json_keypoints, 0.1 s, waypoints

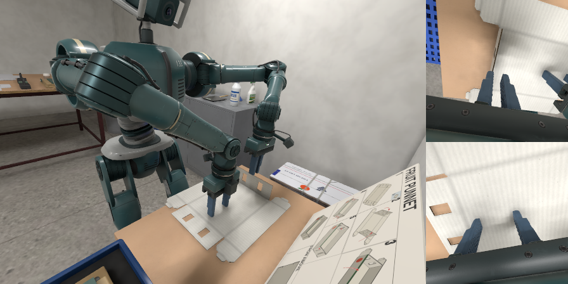R 409 4 848, 0 0 -100, 0 100 0, 55. L 416 172 918, 0 -6 -100, -3 -100 6, 14. Base. Camera 696 -374 1274, -61 68 -41, 72 69 9
{"right": {"points": [408.7, 4.1, 967.6, 408.8, -33.4, 847.6, 408.7, 41.5, 847.6]}, "left": {"points": [416.2, 178.4, 1038.3, 415.1, 154.7, 919.4, 416.2, 188.4, 917.5]}, "base": [0.0, 0.0, 0.000]}

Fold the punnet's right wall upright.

{"right": {"points": [406.7, -35.9, 988.2, 407.5, -53.3, 868.3, 407.5, -18.9, 868.2]}, "left": {"points": [413.8, 142.0, 1034.4, 412.0, 96.6, 917.5, 414.5, 169.0, 911.9]}, "base": [0.6, 0.3, -0.001]}
